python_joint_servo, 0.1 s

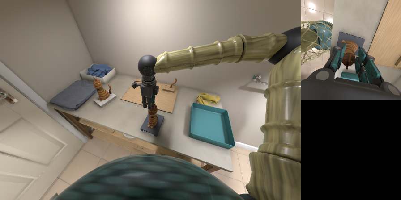R joints 113 28 79 125 107 79 23, 517 41 222, 0 0 -100, 94 -33 0, 36. Torso joints 608. Base. Head 4 46. Camera 130 5 657, 69 5 -72, 7 -100 0
arm.servo_j([1.980, 0.484, 1.373, 2.182, 1.871, 1.370, 0.394])
arm.gripper.move(0.036)
torso.move(0.608)
base.move(0.000, 0.000, 0.000)
head.move(0.071, 0.811)

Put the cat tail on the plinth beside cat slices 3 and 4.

arm.servo_j([1.986, 0.486, 1.378, 2.180, 1.880, 1.375, 0.391])
